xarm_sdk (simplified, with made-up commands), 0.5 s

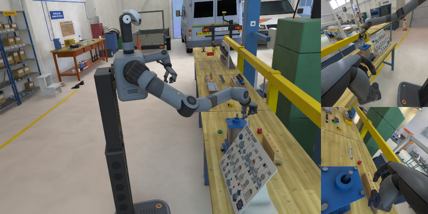R 733 -138 281, 6 3 -100, 88 48 7, 10, tips 17 28 107, 26 65 109, 6 44 75, -13 40 67. L 331 380 394, -33 -28 -90, -64 77 0, 10, tips 18 -28 108, 26 -65 109, 6 -44 74, -13 -40 67. Base. Camera 46 -1383 933, 11 92 -38, 99 -14 -7
right.set_servo_cartesian([733.1, -137.9, 281.5, 176.1, 0.1, 118.5])
right.set_gripper_position(91)
right.move_thumb(17.2, 27.6, 107.3)
right.move_index(25.6, 65.0, 109.2)
right.move_middle(5.6, 43.7, 74.6)
right.move_ring(-13.1, 40.1, 66.7)
left.set_servo_cartesian([331.1, 380.0, 393.6, -179.9, -25.5, -139.9])
left.set_gripper_position(90)
left.move_thumb(17.7, -27.6, 108.0)
left.move_index(25.6, -64.9, 109.0)
left.move_middle(5.6, -43.6, 74.4)
left.move_ring(-13.1, -40.5, 66.5)
base.move(0.0, 0.0, 0.0)

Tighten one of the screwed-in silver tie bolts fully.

right.set_servo_cartesian([733.5, -137.6, 256.5, 175.8, 0.1, 134.5])
right.move_thumb(17.4, 27.8, 107.2)
right.move_index(25.3, 64.9, 109.2)
right.move_middle(5.6, 43.8, 74.1)
right.move_ring(-13.1, 40.1, 66.8)
left.set_servo_cartesian([331.3, 380.1, 393.5, -179.9, -25.5, -139.9])
left.move_thumb(18.0, -27.5, 108.0)
left.move_index(26.1, -65.0, 109.0)
left.move_middle(5.6, -43.7, 74.4)
left.move_ring(-13.2, -40.4, 66.1)
